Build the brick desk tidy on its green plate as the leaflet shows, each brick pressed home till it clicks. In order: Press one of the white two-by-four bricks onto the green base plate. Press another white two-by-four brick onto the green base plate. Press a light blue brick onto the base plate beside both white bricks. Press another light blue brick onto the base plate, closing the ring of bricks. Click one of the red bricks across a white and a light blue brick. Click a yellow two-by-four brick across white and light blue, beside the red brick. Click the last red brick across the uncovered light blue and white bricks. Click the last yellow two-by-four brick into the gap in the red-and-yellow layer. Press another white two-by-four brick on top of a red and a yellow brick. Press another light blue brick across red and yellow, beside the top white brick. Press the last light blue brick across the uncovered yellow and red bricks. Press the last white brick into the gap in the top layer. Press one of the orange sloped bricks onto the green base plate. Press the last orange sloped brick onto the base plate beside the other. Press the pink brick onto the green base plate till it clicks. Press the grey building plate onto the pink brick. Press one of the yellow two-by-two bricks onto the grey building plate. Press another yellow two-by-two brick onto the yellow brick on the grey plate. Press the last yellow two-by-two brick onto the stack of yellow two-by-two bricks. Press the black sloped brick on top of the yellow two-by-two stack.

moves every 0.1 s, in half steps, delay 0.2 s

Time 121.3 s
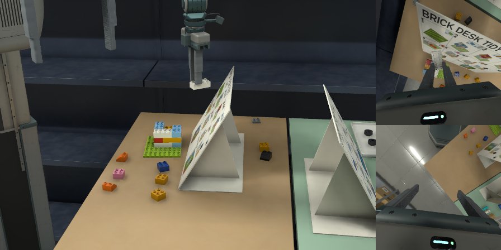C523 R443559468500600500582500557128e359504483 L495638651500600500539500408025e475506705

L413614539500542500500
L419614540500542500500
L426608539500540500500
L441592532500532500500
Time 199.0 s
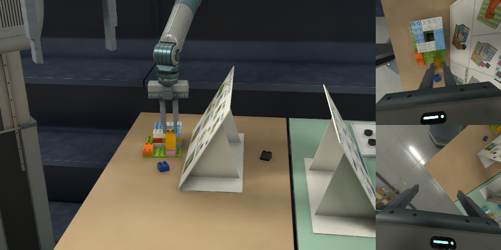C523 R443559468500600500582500557128e360504483 L475673630500600500600500497025e493548691

hold
L497498500500500500510
L497496500500500500506
hold
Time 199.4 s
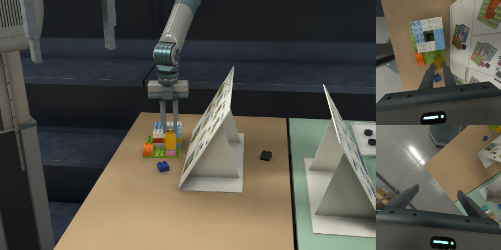C523 R443559467500600500582500557128e359504483 L475673630500600500600500497025e493548691

L498494501
L498492501
L498486501
L497472500
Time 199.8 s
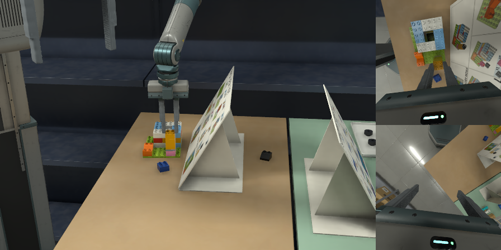C523 R443559468500600500582500557128e359504483 L475672630500600500600500497031e493548691

L500452500500500500521
L513420497500502500500
L530390496500506500500
L548370492500510500500
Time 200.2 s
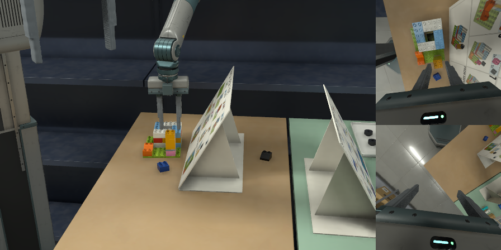C523 R443559468500600500582500557128e359504483 L475668630500600500600500497052e492546692

L561362490500512500500e469416535
L570364488500512500500e468430531
L578366486500512500500e470444527
L587372484500512500500e474460526
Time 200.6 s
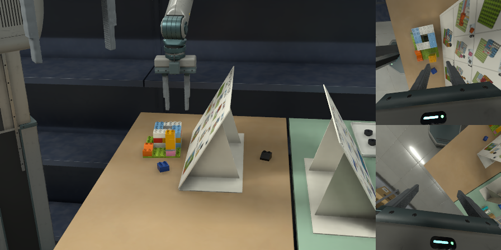C523 R443559468500600500582500557128e359504483 L483649629500600500600500493052e489533697

L594378483500512500500
L605386480500512500500
L613396478500512500500
L625412479500514500500
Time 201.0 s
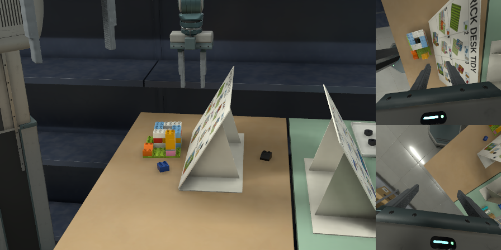C523 R443559467500600500582500557128e359504482 L495631627500600500599500487052e484524702

L633432480500514500500
L640462483500512500500
L642494486500512500500
L633536490500512500500
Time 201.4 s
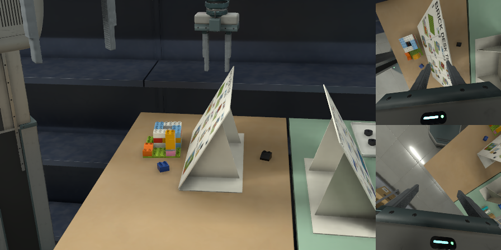C523 R443559468500600500582500557128e359504482 L516616623500600500598500479052e485526700

L621574495500512497500
L601606501500512497500
L583626505502512496500
L565638507500512497500
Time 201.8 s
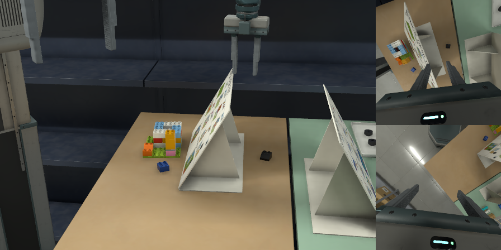C523 R443559467500600500582500557128e359504482 L537621620499600499596501473052e492536693

L550646508500512497500
L540652509500512497500
L532654508502512496500
L526656507502512496500
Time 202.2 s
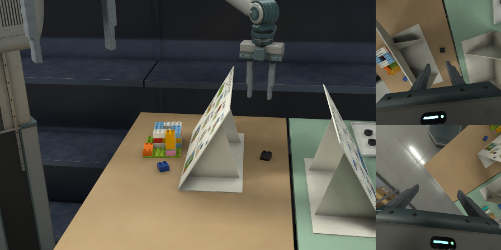C523 R443559467500600500582500557128e359504482 L547639621498600499594501467052e496548685

L521656507502512496500
L518654506500512497500
L513646507500512497500e501592438
L508624507500510497500
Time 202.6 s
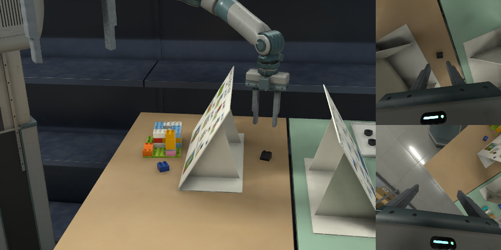C523 R443559467500600500582500557128e359504482 L553663621499600500592501461052e498561677

L504594505500508497500
L500558503
hold
hold
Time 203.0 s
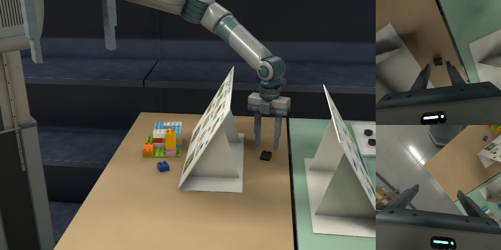C523 R443559467500600500582500557128e359504482 L555685622499600500590501456052e498574669

hold
hold
hold
L497510500
L498522501
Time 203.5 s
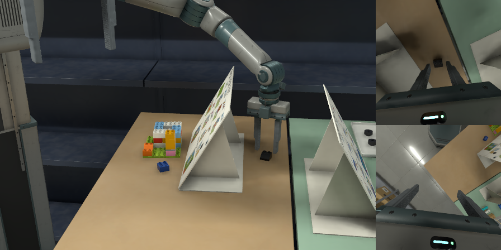C523 R443559467500600500582500557128e359504482 L555688622500600500589500455052e497576668

L497530500
L497528500
L496518501
L497508503
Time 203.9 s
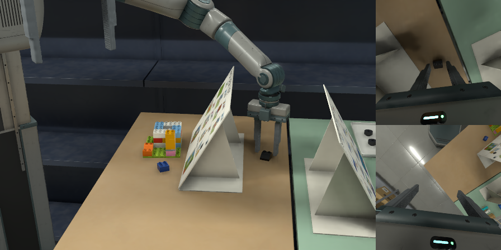C523 R443559467500600500582500557128e359504482 L555691622500600500589500455052e497578666

hold
hold
hold
L497498500500500500460
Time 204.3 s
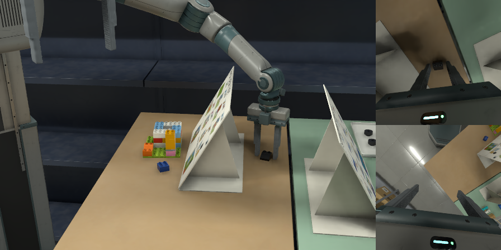C523 R443559468500600500582500557128e359504482 L555693622500600500589500455052e497580665

L497498500500500500460
L497496500500500500460
L497496500500500500490
L497492500502500499490
L496472501502498499490
L494446502500496500500
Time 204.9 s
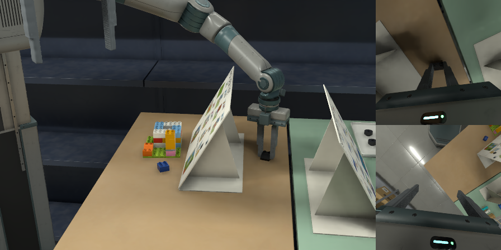C523 R443559467500600500582500557128e359504482 L555693622499600500589500455031e497580665

L491410505499494498500
L489380506500492500500
L485360507500490500500
L482350507498488501500
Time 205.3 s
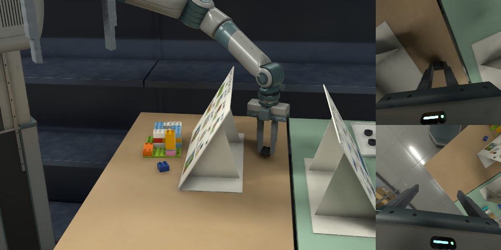C523 R443559467500600500582500557128e359504482 L555687622500600500590500457031e497576668

L478346508498488501500
L475346507498488501500
L468346508500488503500
L462348510500488503500
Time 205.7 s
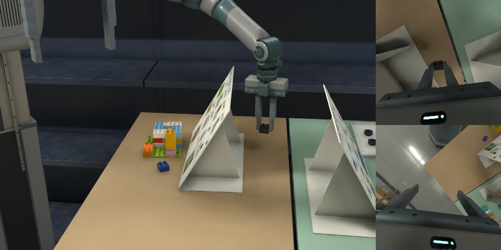C523 R443559468500600500582500557128e359504482 L553666623501600500592499462031e498561678

L456350509500488503500
L446354510500488503500
L433360510500488500500
L418370510500488500500
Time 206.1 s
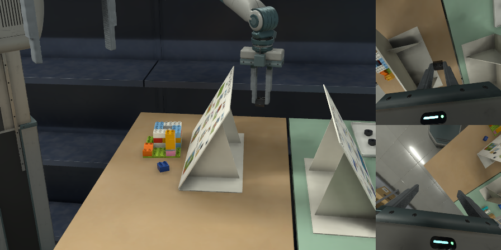C523 R443559467500600500582500557128e359504482 L548643625500600500595499468031e495547687

L398392507500488500500e464430547
L379420505500488503500e459436548
L366466502500488503500e464450539
L360510502500488503500e471458528
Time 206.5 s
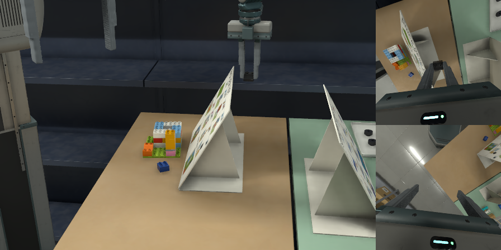C523 R443559468500600500582500557128e359504482 L537622626501600500597499474031e490533695

L364550499500488503500
L369576500500488503500
L378592501500488503500
L384600503498488501500
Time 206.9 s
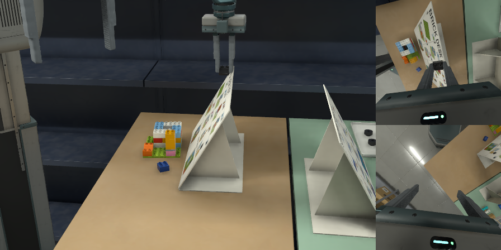C523 R443559468500600500582500557128e359504482 L517621627501600500598499480031e485525701

L389606505498490501500
L393610507498490501500
L395612507498490501500
L399614509498488501500
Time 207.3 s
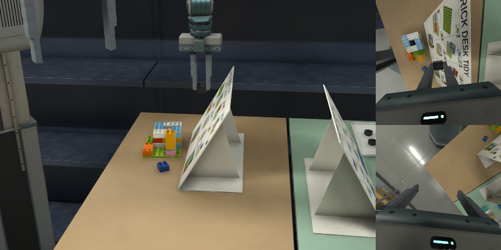C523 R443559467500600500582500557128e359504483 L500636628501600500599499487031e486526700

L405612510498488501500
L414608511498488501500
L431592510
L449572507500494500500
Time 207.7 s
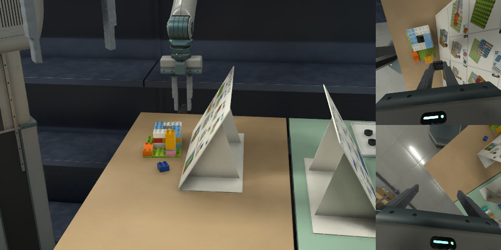C523 R443559467500600500582500557128e359504483 L484654629500600500600500493031e489534696

L470544504
L484522503
hold
hold
